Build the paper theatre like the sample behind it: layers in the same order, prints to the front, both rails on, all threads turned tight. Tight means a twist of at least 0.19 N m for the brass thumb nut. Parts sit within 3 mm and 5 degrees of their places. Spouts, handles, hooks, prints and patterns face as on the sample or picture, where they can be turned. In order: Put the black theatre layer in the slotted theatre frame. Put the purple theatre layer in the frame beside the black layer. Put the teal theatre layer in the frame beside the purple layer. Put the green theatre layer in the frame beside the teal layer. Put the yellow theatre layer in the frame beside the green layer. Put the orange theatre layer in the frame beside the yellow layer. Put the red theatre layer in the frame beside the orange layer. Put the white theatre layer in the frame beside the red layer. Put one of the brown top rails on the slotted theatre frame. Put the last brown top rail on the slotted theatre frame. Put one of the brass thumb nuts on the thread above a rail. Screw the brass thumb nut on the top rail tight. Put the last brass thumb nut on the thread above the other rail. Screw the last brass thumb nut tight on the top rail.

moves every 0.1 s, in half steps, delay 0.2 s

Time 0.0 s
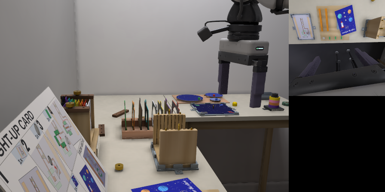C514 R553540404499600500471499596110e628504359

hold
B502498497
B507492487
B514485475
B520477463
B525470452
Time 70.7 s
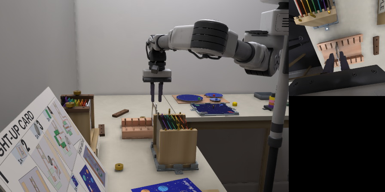C514 R513577535499600500400499491018e545509450

hold
hold
hold
R499512498499500498500
R497522499
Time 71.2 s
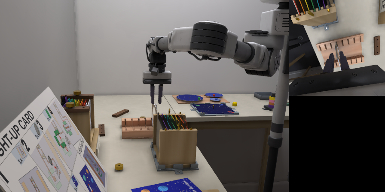C514 R514578535499600500400499491018e545509450

R498524501
R500520500
R500512500
R500504500
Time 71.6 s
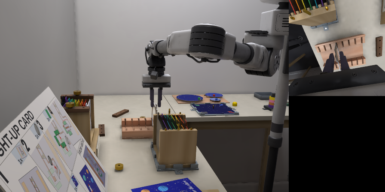C514 R513583535499600500400499491018e544511450

hold
hold
R500500500500500500482
hold
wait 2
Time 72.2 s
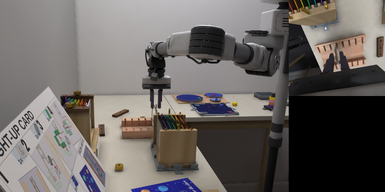C514 R513583535499600500400499491018e544512450

hold
hold
R500492500
R500478500
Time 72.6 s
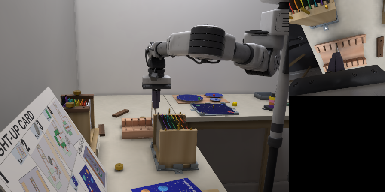C514 R513583535499600500400499491001e544512450

R500456500
R500436500
R500416500
R500402500
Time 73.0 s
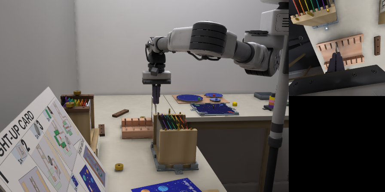C514 R513574535499600500400499491001e546507450

R500396500
R500394500
R507404484
R517420455
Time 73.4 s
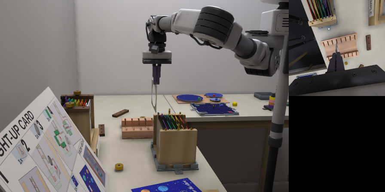C514 R513552535499600500400499491001e549498451

R528444427
R537468410
R540486403
R542496402
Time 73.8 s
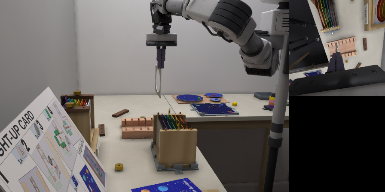C514 R519539521499600500400499491001e562495442

R540500401
R540500401e602520452
R540500401e613508462
R540500401e620496474
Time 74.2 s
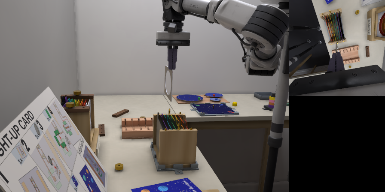C514 R529538497499600500400499491001e582501430

R540502403500500500500e616500483
R539504406e612498493
R532516422e593500500
R521534445e562512498
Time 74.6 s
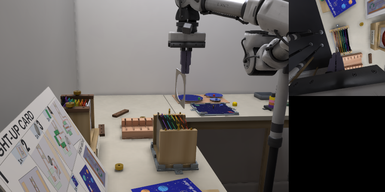C514 R536538478498600500400498491001e608502426

R510546470
R503546489
R502534499
R501516502
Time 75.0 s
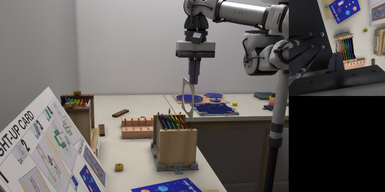C514 R539547470499600500400499491001e616506425

R500504500
hold
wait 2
R500508500
R499516498500502500500
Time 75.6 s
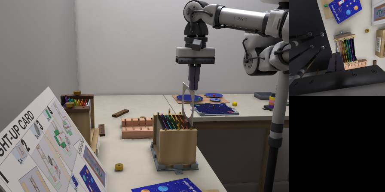C514 R539549470499600500400499491001e617507424

R499520498
R500524500
R500540500
R500560500
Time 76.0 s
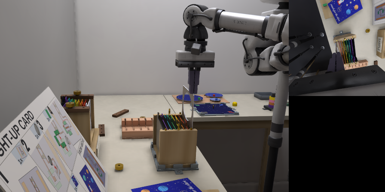C514 R539553470499600500400499491001e617509424

R500576500
R500584500
R500578500
R500566500
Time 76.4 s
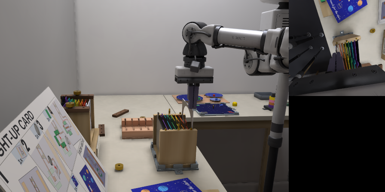C514 R539569470499600500400499491001e617517422

R500546500
R498528501
R498512501
hold
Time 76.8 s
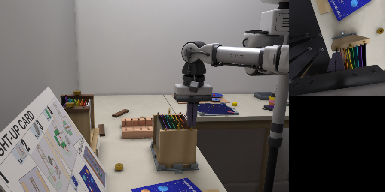C514 R539580470499600500400499491001e616522422

hold
R499502498500500500517
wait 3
R500500500
hold
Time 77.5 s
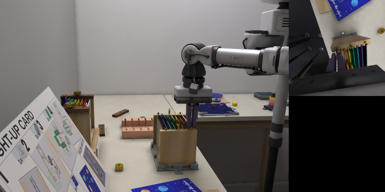C514 R539580470499600500400499491018e616522422

hold
hold
R500484500
R500466500
R498442501
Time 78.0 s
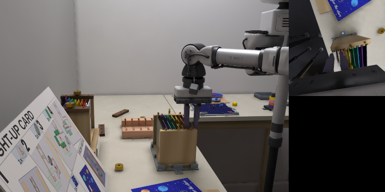C514 R539578470499600500400499491018e616521422

R495430508
R480444540500504500500
R463472574500510500500
R455496592499512498500
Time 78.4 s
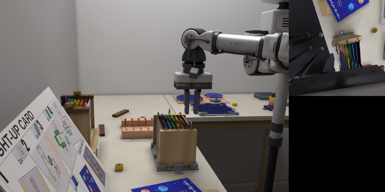C514 R537566473499600500400499492018e612514422

R453508596500512500500
R453514596500512500500
R453514596500510500500
R451514597501510502500
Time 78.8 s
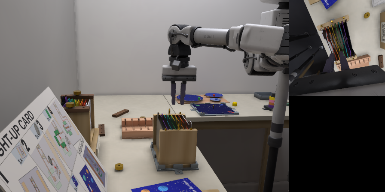C514 R526567497499600499400500503018e587510426

R451514597501512502500
R453514596503512501500
R453514596503512501500
R451514597501512502500
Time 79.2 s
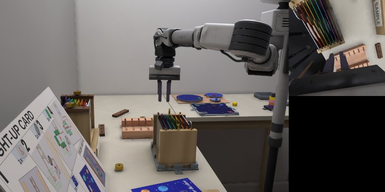C514 R517570515499600500400499510018e562509437

R451514597501512502500
R451512597500512500500
R453512596500512500500
R453514596501512502500
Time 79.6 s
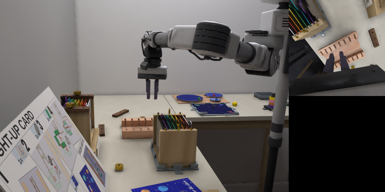C514 R505573540500600500402500520018e542510453

R451514597501512502500
R451514597501512502500
R451514597501512502500
R453514596501512502500
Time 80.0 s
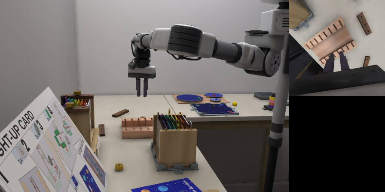C514 R495576561499600500404499529018e528512473

R453512596501512502500
R452516594503512501500
R453518592503510501500
R455522588501510502500
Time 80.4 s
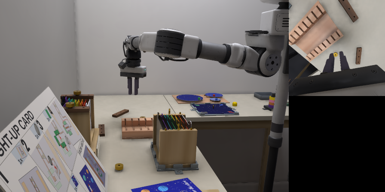C514 R486579579500600501407499536018e521516495

R459526583501510502500
R460532578501510502500
R462538572501510502500
R466546563501508502500
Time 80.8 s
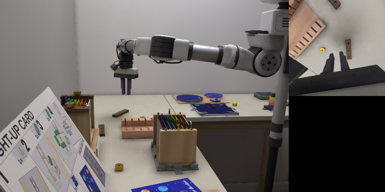C514 R477586600500600501410499544018e518521516

R471550553501506502500
R477556540501504502500
R483562526501504502500
R489556513
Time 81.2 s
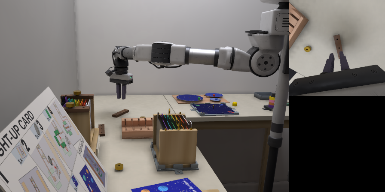C514 R472596610499600501412499547018e520529533

R494544506
R498524501
R500508500
hold
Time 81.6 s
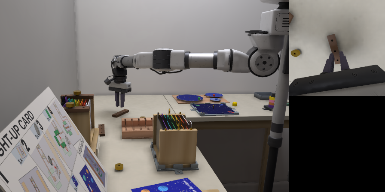C514 R471605612499600501412499548018e521534537

R500502500
hold
hold
hold
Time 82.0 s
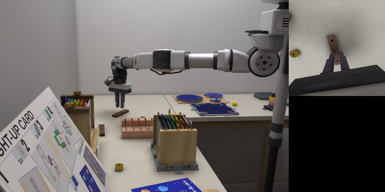C514 R471606612499600501412498548018e521534536

R502500499500500500524
hold
hold
hold
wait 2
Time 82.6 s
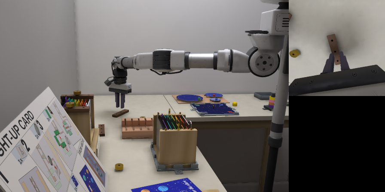C514 R471606612499600501412498548031e521534536

R501504497
R504514495
R503526493
R503532493
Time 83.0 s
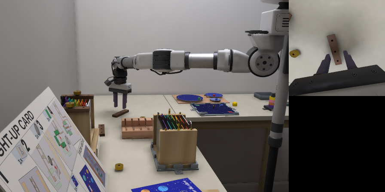C514 R471606611499600501412498548042e521535535

R502530496502500499500
R500524500
R500516500
R501508502
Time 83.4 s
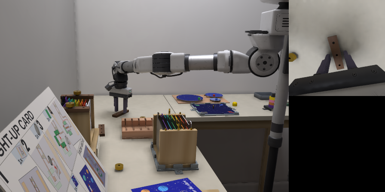C514 R472612610499600502412498548042e521538535

R500502500
hold
hold
R500500500500500500460
R500500500500500500460
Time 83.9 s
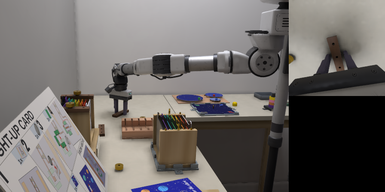C514 R472614610499600502412498548042e521539535

R500500500500500500460
hold
R500500500500500500472
hold
R500490500
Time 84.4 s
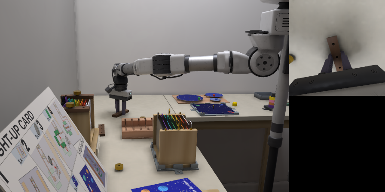C514 R472614610499600502412498548025e521539535

R500476500
R501454495
R508434486500504500500
R519424465500510500500
R531430439497516499500
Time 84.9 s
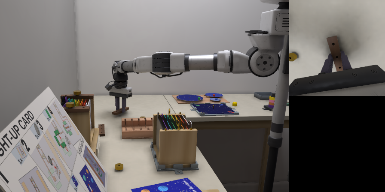C514 R472605609499600502413498549025e520533531

R539442418497520499500
R546454407499524498500
R549464403499526498500
R550470402499526498500
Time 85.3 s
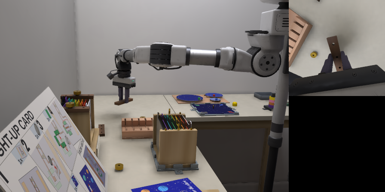C514 R479593596498600502419497559025e518524510

R550472402498526497500
R550472402498526497500
R550472402499526498500
R550472402499526498500
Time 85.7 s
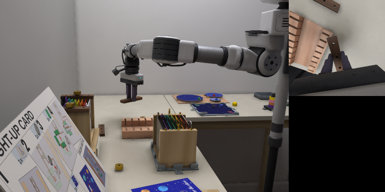C514 R491585572499600501434498575025e522518486

R550472402499526498500
R549472403499526498500
R549472403497526499500
R549472403497528499500
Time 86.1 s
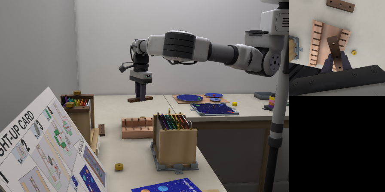C514 R500579554499600501448498585025e532514465

R550472402499528498500
R550472402499526498500
R549470403499526498500
R549470403499526498500
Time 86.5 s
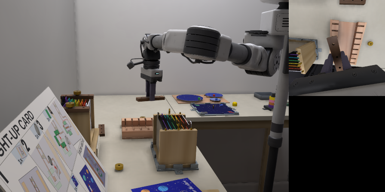C514 R510573533498600500466499594025e548512446

R546476407499526498500
R543486413499524498500
R532504434499518498500
R518524464499510498500
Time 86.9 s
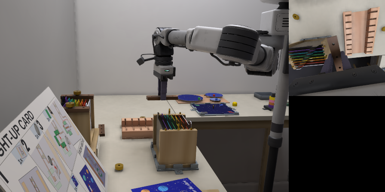C514 R521568512498600500484500599025e569513432

R506528487
R501516497
hold
R500500500
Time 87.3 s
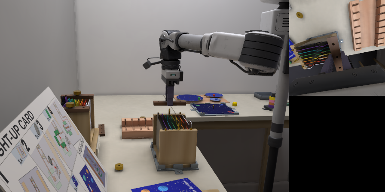C514 R524572505499600499491501600025e573516429

hold
hold
R501508502502500499500
R502514503
R502514503502500499500
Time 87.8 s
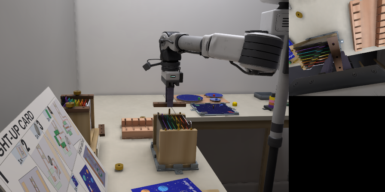C514 R524572505499600500491500600025e573516429

R500512504
R501512502
R500514500
R500516500
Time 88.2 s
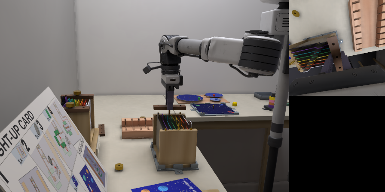C514 R524575506500600501491499600025e573518429

R500518500
R500516500
R500514500
R500510500
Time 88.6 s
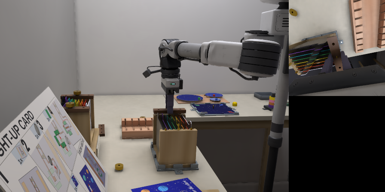C514 R524579506500600500491500600025e573520429

hold
hold
R500502500500500500517
hold
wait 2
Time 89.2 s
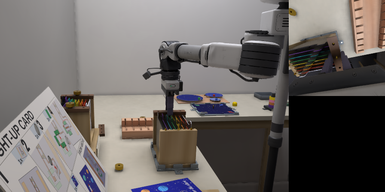C514 R524580506500600501491499600025e573520429

hold
hold
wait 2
R500484500
R498464501
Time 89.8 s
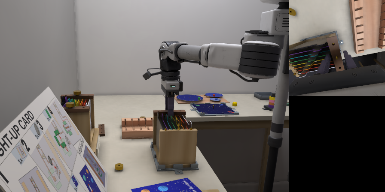C514 R524580506500600501491499600042e573520429

R498442501
R495430503500496500500
R474448516500482500500
R453480526500470500500
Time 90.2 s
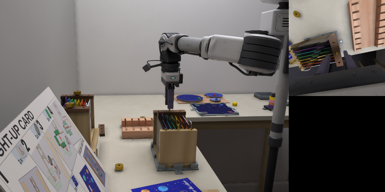C514 R524569506500600501490499599042e573515430

R442506532500462500500
R441516533500460500500
R442520535500462500500
R441522533501462502500
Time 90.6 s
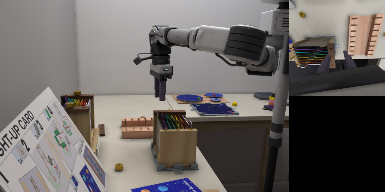C514 R511568514500600501461499592042e562511436

R442522532499462503500
R444520534498462501500
R444520534500462500500
R441520533501462502500
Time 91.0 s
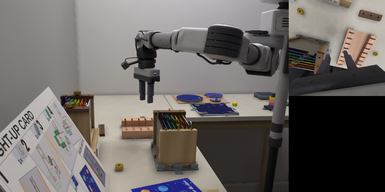C514 R500572520500600500439500580042e550511444

R441520533501460502500
R442520532501460502500
R444522534500462500500
R442520535500462500500
